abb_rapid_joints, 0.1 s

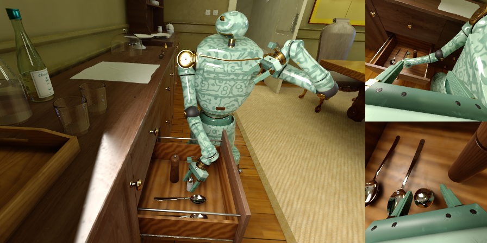R joints 38 -8 -20 58 118 88 67, 574 -187 40, 27 -48 -84, -88 -47 -1, 70. L joints 88 50 -30 144 -97 91 -20, 378 84 585, 5 -77 -64, -100 -6 -1, 110. Torso joints 103. Camera 1293 -225 833, -87 -1 -49, -4 100 4
T_ROB_R: MoveAbsJ [38.2,-7.8,-19.8,58.2,118.3,87.8,67.0], vmax, fine, tool0;
T_ROB_R: g_MoveTo 69.6;
T_ROB_L: MoveAbsJ [88.3,49.7,-29.8,144.4,-97.5,90.8,-20.1], vmax, fine, tool0;
T_ROB_L: g_MoveTo 110.0;
Set_torso [102.7];

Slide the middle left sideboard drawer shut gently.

T_ROB_R: MoveAbsJ [36.6,-7.3,-20.2,65.6,116.6,94.0,61.3], vmax, fine, tool0;
T_ROB_L: MoveAbsJ [88.2,49.7,-29.9,144.4,-97.5,90.8,-20.1], vmax, fine, tool0;
